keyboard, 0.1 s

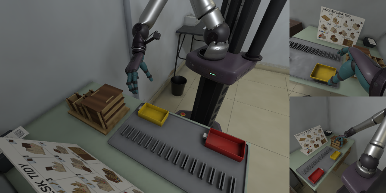R -25 375 511, 30 91 -28, -62 -4 -79, 96, tips 16 -11 123, 24 104 124, 6 105 125, -10 40 66, -21 39 60. Base. Camera 558, -3 66 75, 100 5 0

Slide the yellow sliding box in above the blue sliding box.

> a1 f22 i1 q1
